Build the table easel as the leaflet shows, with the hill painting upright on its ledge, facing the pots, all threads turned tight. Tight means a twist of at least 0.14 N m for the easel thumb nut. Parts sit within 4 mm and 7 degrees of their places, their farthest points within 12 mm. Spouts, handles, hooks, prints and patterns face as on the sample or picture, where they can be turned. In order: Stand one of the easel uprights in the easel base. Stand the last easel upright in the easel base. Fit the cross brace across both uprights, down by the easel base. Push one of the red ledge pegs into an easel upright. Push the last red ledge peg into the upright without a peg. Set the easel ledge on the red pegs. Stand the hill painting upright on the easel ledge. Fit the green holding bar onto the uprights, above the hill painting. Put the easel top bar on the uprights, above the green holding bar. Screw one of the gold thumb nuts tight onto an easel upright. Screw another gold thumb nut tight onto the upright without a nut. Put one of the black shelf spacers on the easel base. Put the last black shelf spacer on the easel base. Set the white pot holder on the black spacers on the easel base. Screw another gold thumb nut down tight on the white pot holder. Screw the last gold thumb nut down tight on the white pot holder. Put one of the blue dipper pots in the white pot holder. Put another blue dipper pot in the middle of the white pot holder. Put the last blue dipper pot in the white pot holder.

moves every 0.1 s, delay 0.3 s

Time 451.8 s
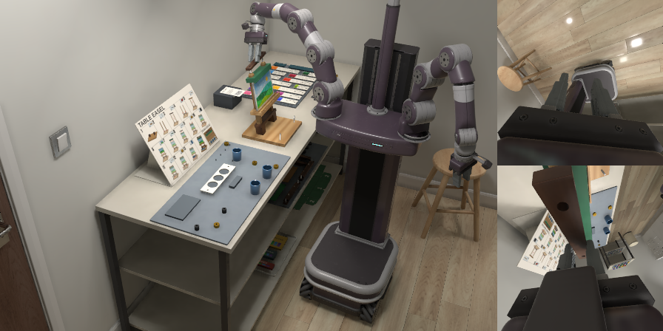C534 R510743816492584446590483460023e557687795 L704796658520596518419526447040e682681682

R501501499498501501500
hold
hold
hold
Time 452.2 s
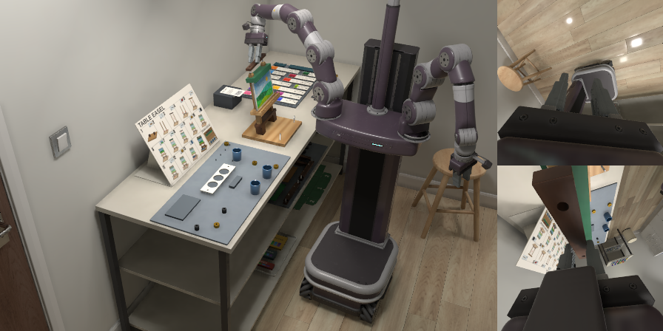C534 R510745816491581442590482461023e557688796 L704796658520596518419526447040e682681682

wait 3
R502504499
R503509499
R503510499
R502508499
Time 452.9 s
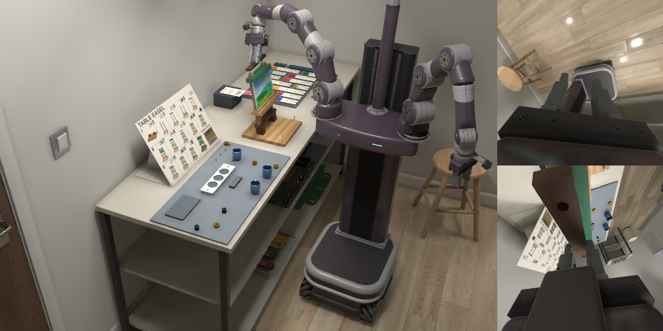C534 R510745816490581442590482460023e558688796 L704796658520596518419526447040e682681682

R502505499
R501501499
hold
hold
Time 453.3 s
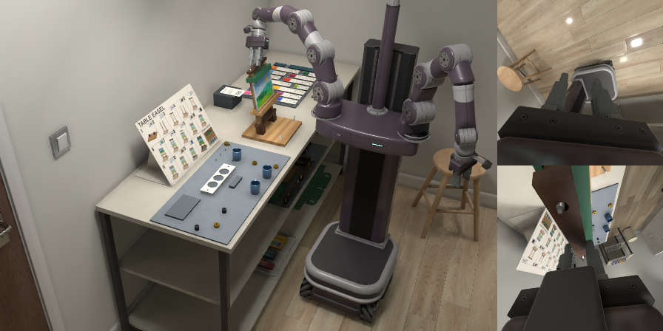C534 R511749816490581442590482460023e558689796 L704796658520596518419526447040e682681682

R500500499501499500517
hold
hold
hold
R501494502500501500500
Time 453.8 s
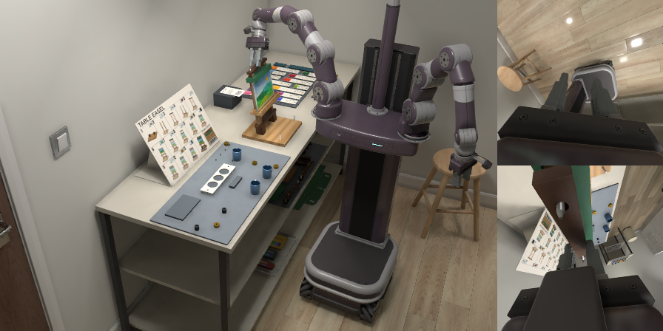C534 R511749816490581442590483461038e558689796 L704796658520596518419526447040e682681682

R502484507
R496477510499502502520
R486475508499506505500
R471476503499511509500
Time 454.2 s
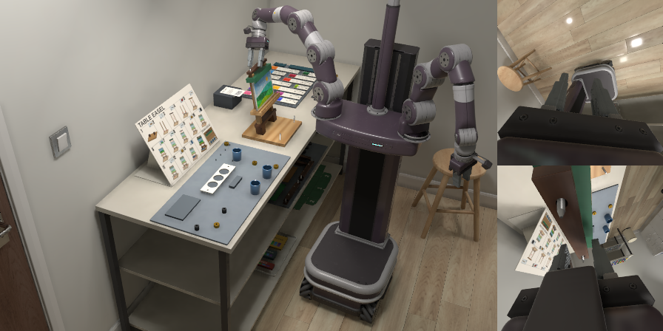C534 R511748816490581442590483460040e558689797 L704796658520596518419526447040e682681682

R456476497499516515500
R446476494498520518500
R443474494496522518500
R445472496493524518500
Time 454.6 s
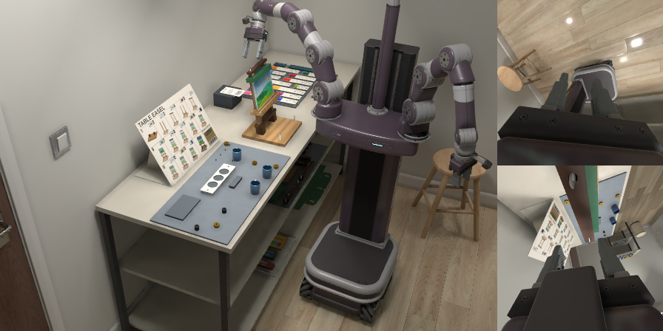C534 R505739819479579443587488452060e558689798 L704796658520596518419526447040e682681682

R448472497491525517500
R454474498489526515500
R458478499487526513500
R466485500487523510500
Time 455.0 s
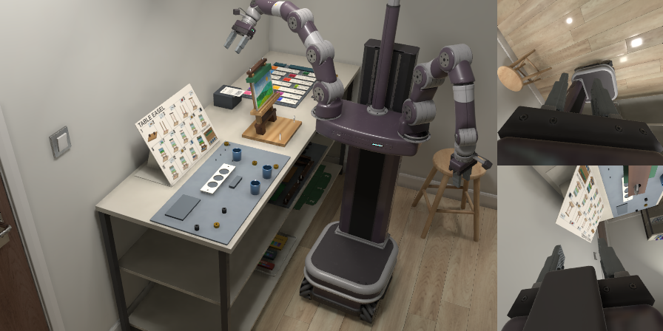C534 R478727817440564452566505425060e558686792 L704796658520596518419526447040e682681682

R474491501488520507500
R481495501489517505500
R485497502489515504500
R484500502488516504500
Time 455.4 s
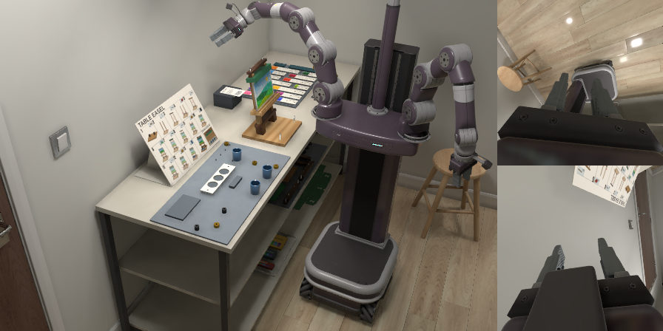C534 R462719817417546467535498407060e558684787 L704796658520596518419526447040e682681682

R481503502485520504500
R481507502481523503500
R484512502479523501500
R488516502479523500500
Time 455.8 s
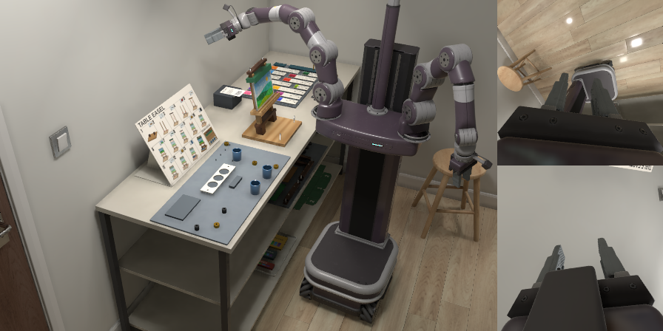C534 R454719818409537481513482402060e557683783 L704796658520596518419526447040e682681682

R491520502479523499500
R493523500480522498500
R496523498482520497500
R499520497485516497500
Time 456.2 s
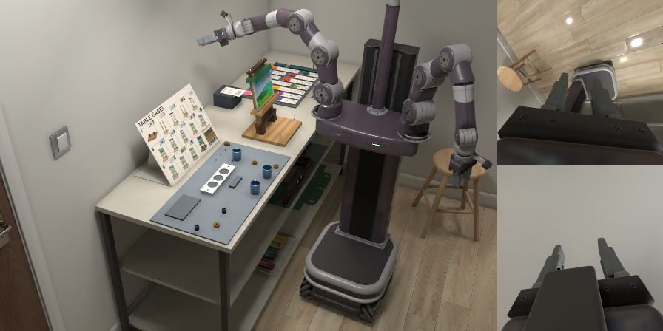C534 R447725819406534503481454414060e556684779 L704796658520596518419526447040e682681682

R500516497488512497500
R501517497488512497500
R502525495484515496500
R504530492482517495500
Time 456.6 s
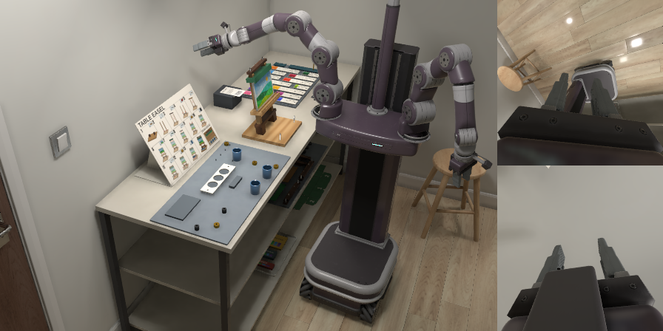C534 R446734818410540518458436436060e553684776 L704796658520596518419526447040e682681682

R505529492484516494500
R505523492488512495500
R505518493491509496500
R506519493491509495500
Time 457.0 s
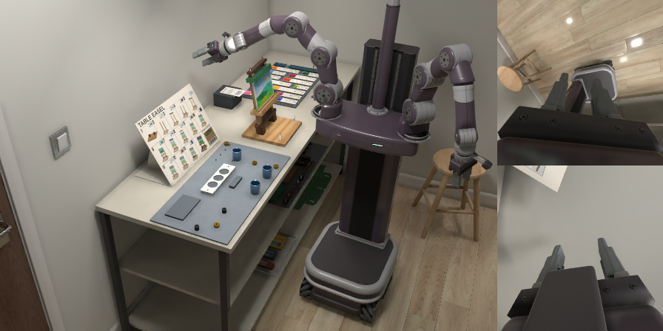C534 R447745816419552527442427463060e550684774 L704796658520596518419526447040e682681682

R509529488487512494500
R512539484484516492500
R515545480482518490500
R516544479483517489500
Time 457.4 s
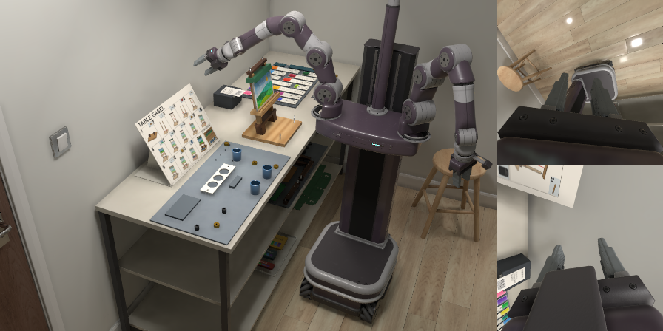C534 R449754813428562530432428485060e546683773 L704796658520596518419526447040e682681682

R514536481486514491500
R511526486490510494500
R509517491494506496500
R509516490494506496500
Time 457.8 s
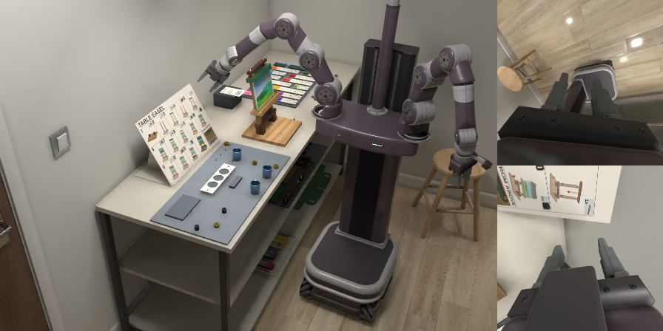C534 R454771806444577530424437517060e541685772 L704796658520596518419526447040e682681682

R511524486492508494500
R515533480489512491500
R520540475487515488500
R523544471485516487500
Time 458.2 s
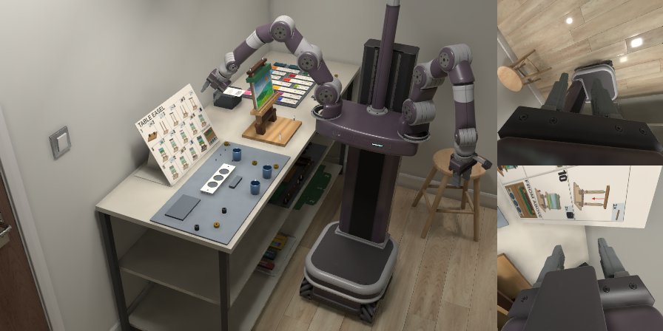C534 R459781800455585527422448535060e536689771 L704796658520596518419526447040e682681682

R524544469485517487500
R525542469486517486500
R525539469487516486500
R522533473489513488500
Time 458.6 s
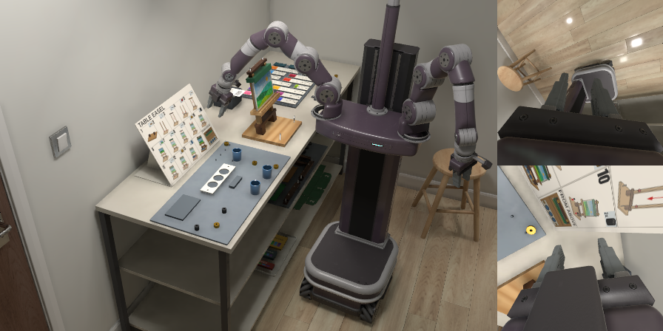C534 R468799789476596517426471561060e529696769 L704796658520596518419526447040e682681682

R517524480491509491500
R510514488494506495500
R505505495
hold
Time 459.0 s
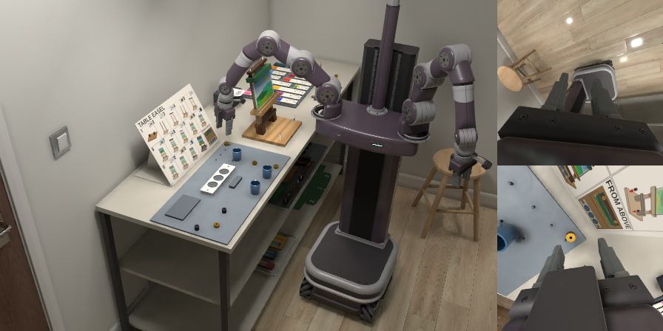C534 R478815777497600503439496579060e522704768 L704796658520596518419526447040e682681682

hold
hold
hold
hold
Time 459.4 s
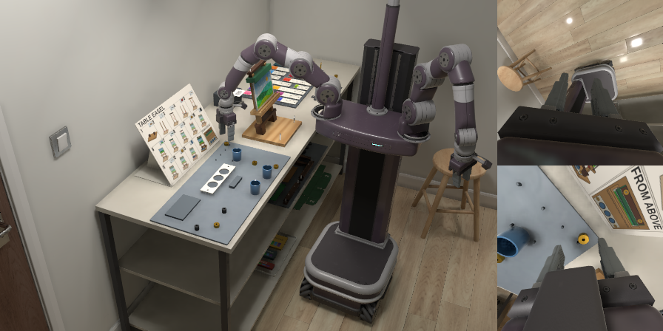C534 R479818775500600500441500581060e522705768 L704796658520596518419526447040e682681682

R500499501
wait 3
R501504502500500500478
R501509504
R500512504
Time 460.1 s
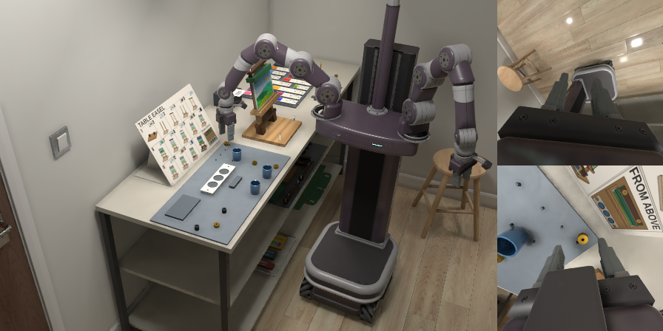C534 R479818775500600500441500581060e522705769 L704796658520596518419526447040e682681682

R500512502
R500512501
R501513501
R501512501
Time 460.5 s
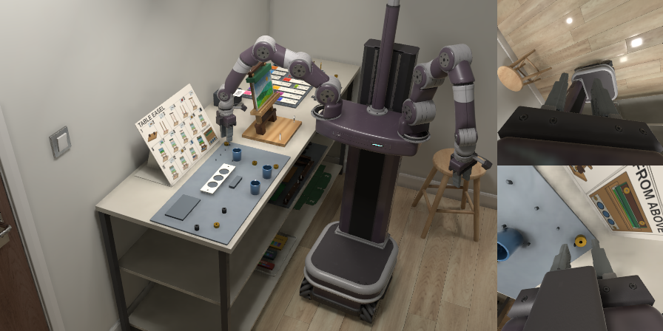C534 R479822777500600500441500581038e520709770 L704796658520596518419526447040e682681682

R501510500
R501506500
hold
hold
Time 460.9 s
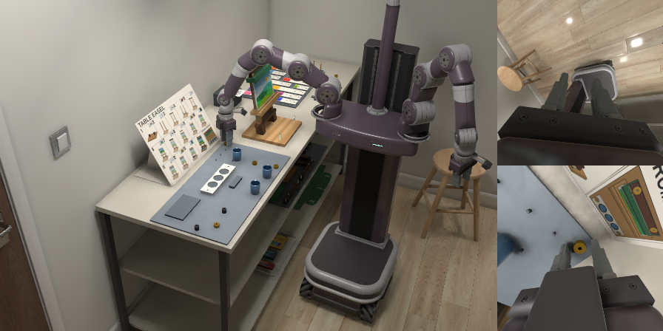C534 R479828777500600500441500581038e518713770 L704796658520596518419526447040e682681682

R501499500500500500462
hold
hold
hold
R500498501
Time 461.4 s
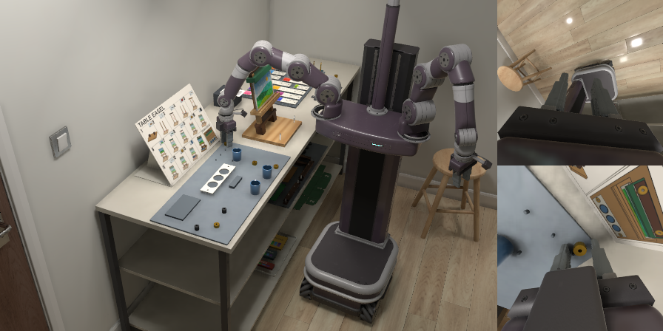C534 R479829777501600500441501581020e517713770 L704796658520596518419526447040e682681682

R500492501
R500484501
R500479501
R501478500
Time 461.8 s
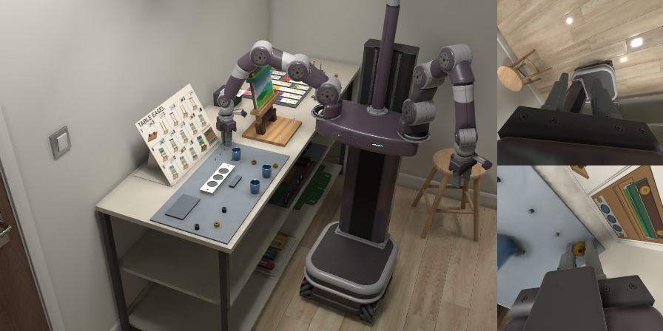C534 R479828777501600499442501581020e518712770 L704796658520596518419526447040e682681682

R501480500
R501485500
R501492500
hold
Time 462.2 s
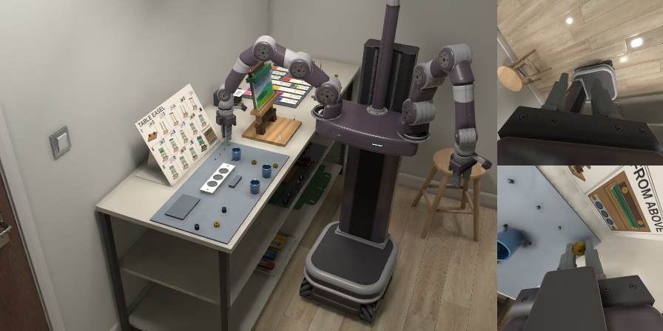C534 R479819777500600500441500581020e521706770 L704796658520596518419526447040e681681682

hold
R500499500
R500497500 L501498500
R501493500e500494500 L501494500e500494500
R501488500e499488500 L501489500e500488499
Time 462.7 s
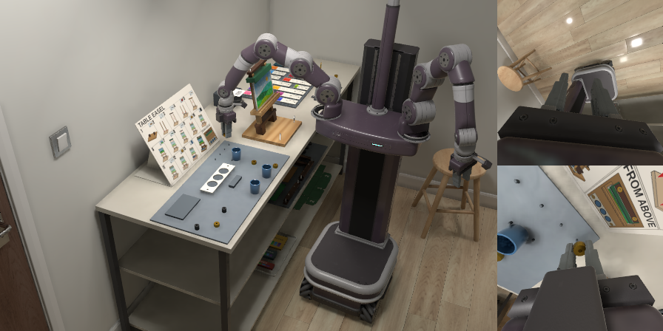C534 R479817777500600500441500581020e522705769 L704796658520596518419526447040e682681682

R501484500e499484500 L501485500e500484499
R501481500e499481500 L501481500e500481499
R501476500e500478500 L501477500e500478500
R501473500e502476499 L501474500e499476502
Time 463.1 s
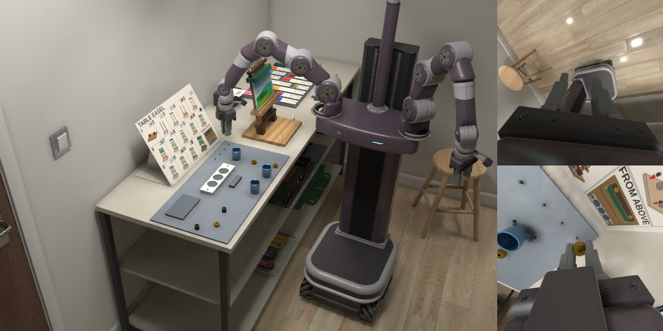C534 R479813777500600500441500581020e522701769 L704792658520596518419526447040e681677682

R501473500e502477499 L501474500e499477504
R500476500e501478499 L501477500e499479502
R501479500e499480500 L501480500e500480500
R501479500e499480500 L501480500e500480499
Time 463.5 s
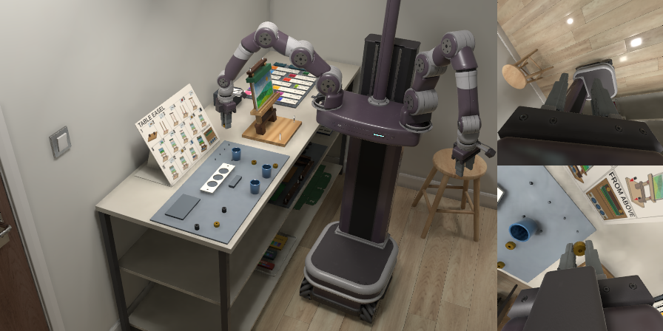C534 R479802777500600500441500581020e522691769 L704781658520596518419526447040e681667683

R501478500e500479500 L501478500e500478500
R501477500e500479500 L501478500e500478500
R501478500e500479500 L501479500e500479500
R501479500e499480500 L501481500e500480499
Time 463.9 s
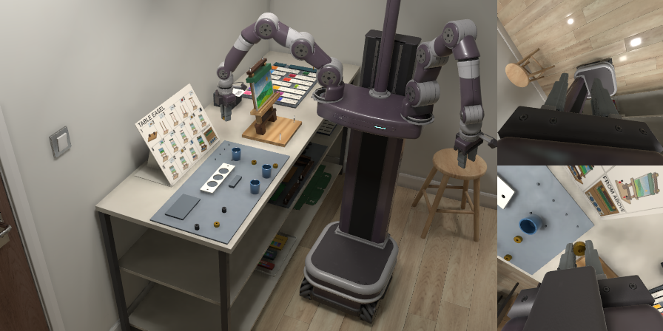C534 R479793777500600500441500581020e522682769 L704772658520596518419526447040e681658683

R501479500e500480500 L501480500e500479500
R501479500e500480500 L501479500e500479500
R501479500e499480500 L501480500e500480500
R501478500e499479500 L501479500e500479500
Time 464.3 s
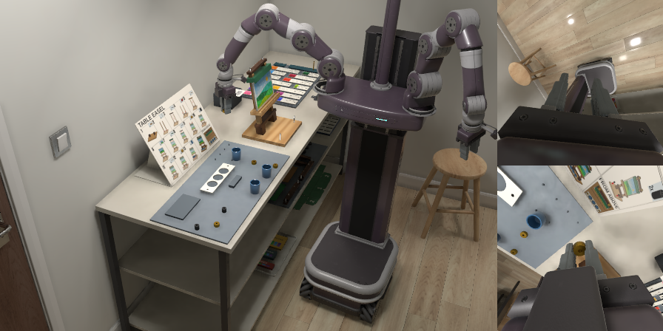C534 R479784777500600500441500581020e522673769 L704763658520596518419526447040e681649683

R501477500e500478499 L501478500e500478500
R501476500e500478499 L501478500e500478500
R501477500e500479500 L501478500e500478500
R501479500e499480500 L501480500e500479499
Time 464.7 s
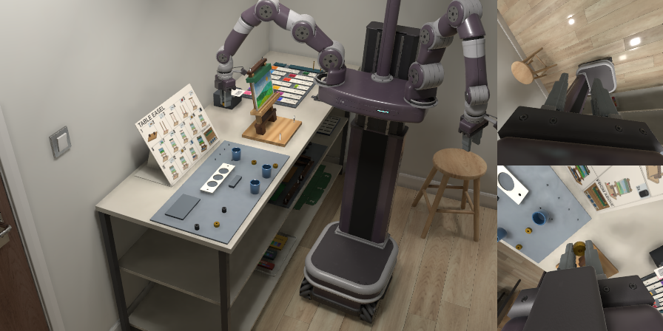C534 R479775777500600500441500581020e522663769 L704754658520596518419526447040e681640683

R501478500e499480500 L501479500e500479500
R501478500e500479500 L501479500e500479500
R501478500e500480500 L501479500e500479500
R501480500e499481500 L501481500e500480499
